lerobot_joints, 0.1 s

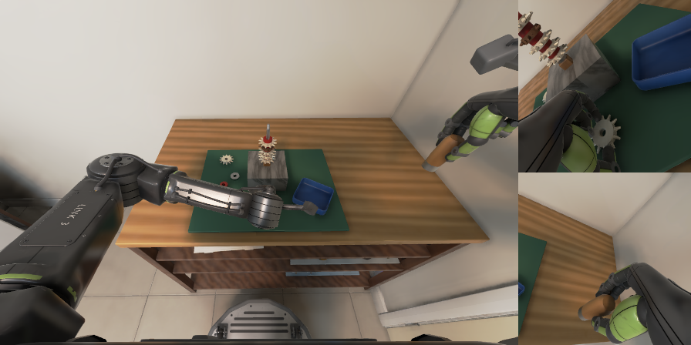R joints 132 82 -97 129 -98 100 -114, 370 -360 1110, 0 1 -100, 91 -41 0, 19, tips 14 28 124, 24 65 126, 6 60 124, -10 43 56, -22 42 51. L joints 75 14 -102 112 32 -91 104, 412 -29 814, 3 1 -100, -100 1 -3, 24, tips 17 -20 106, 16 -74 108, 6 -44 67, -10 -42 59, -22 -40 53. Torso joints 383. Base. Head 0 49. Camera 100 -2 1350, 66 0 -75, 0 -100 0
{"right_j1.pos": 132.4, "right_j2.pos": 81.9, "right_j3.pos": -96.7, "right_j4.pos": 128.8, "right_j5.pos": -98.2, "right_j6.pos": 99.9, "right_j7.pos": -114.2, "right_grip.pos": 20, "right_thumb_x.pos": 14.4, "right_thumb_y.pos": 28.3, "right_thumb_z.pos": 124.4, "right_index_x.pos": 24.1, "right_index_y.pos": 64.9, "right_index_z.pos": 125.6, "right_middle_x.pos": 5.6, "right_middle_y.pos": 60.2, "right_middle_z.pos": 124.1, "right_ring_x.pos": -9.8, "right_ring_y.pos": 43.2, "right_ring_z.pos": 55.7, "right_little_x.pos": -22.3, "right_little_y.pos": 42.0, "right_little_z.pos": 50.6, "left_j1.pos": 74.6, "left_j2.pos": 13.6, "left_j3.pos": -101.7, "left_j4.pos": 112.3, "left_j5.pos": 32.3, "left_j6.pos": -90.9, "left_j7.pos": 103.6, "left_grip.pos": 25, "left_thumb_x.pos": 16.7, "left_thumb_y.pos": -20.2, "left_thumb_z.pos": 106.2, "left_index_x.pos": 16.4, "left_index_y.pos": -73.9, "left_index_z.pos": 107.6, "left_middle_x.pos": 6.3, "left_middle_y.pos": -44.4, "left_middle_z.pos": 66.7, "left_ring_x.pos": -10.2, "left_ring_y.pos": -42.1, "left_ring_z.pos": 58.8, "left_little_x.pos": -21.9, "left_little_y.pos": -40.5, "left_little_z.pos": 53.4, "t1.pos": 383.3, "forward.pos": 0.0, "left.pos": 0.0, "turn_left.pos": 0.0, "pan.pos": -0.1, "tilt.pos": 48.6}

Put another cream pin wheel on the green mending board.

{"right_j1.pos": 132.4, "right_j2.pos": 81.9, "right_j3.pos": -96.6, "right_j4.pos": 128.7, "right_j5.pos": -98.1, "right_j6.pos": 100.0, "right_j7.pos": -114.2, "right_grip.pos": 4, "right_thumb_x.pos": 17.8, "right_thumb_y.pos": 50.3, "right_thumb_z.pos": 117.4, "right_index_x.pos": 21.3, "right_index_y.pos": 48.3, "right_index_z.pos": 119.7, "right_middle_x.pos": 5.5, "right_middle_y.pos": 54.3, "right_middle_z.pos": 121.0, "right_ring_x.pos": -9.9, "right_ring_y.pos": 43.4, "right_ring_z.pos": 55.6, "right_little_x.pos": -22.1, "right_little_y.pos": 42.0, "right_little_z.pos": 50.5, "left_j1.pos": 74.4, "left_j2.pos": 13.5, "left_j3.pos": -102.5, "left_j4.pos": 112.2, "left_j5.pos": 31.4, "left_j6.pos": -90.6, "left_j7.pos": 104.9, "left_grip.pos": 22, "left_thumb_x.pos": 16.7, "left_thumb_y.pos": -21.2, "left_thumb_z.pos": 107.2, "left_index_x.pos": 16.4, "left_index_y.pos": -72.9, "left_index_z.pos": 108.6, "left_middle_x.pos": 6.3, "left_middle_y.pos": -43.4, "left_middle_z.pos": 68.7, "left_ring_x.pos": -10.2, "left_ring_y.pos": -42.1, "left_ring_z.pos": 60.8, "left_little_x.pos": -20.9, "left_little_y.pos": -40.5, "left_little_z.pos": 55.4, "t1.pos": 382.8, "forward.pos": 0.0, "left.pos": -0.1, "turn_left.pos": 0.0, "pan.pos": 0.0, "tilt.pos": 48.6}
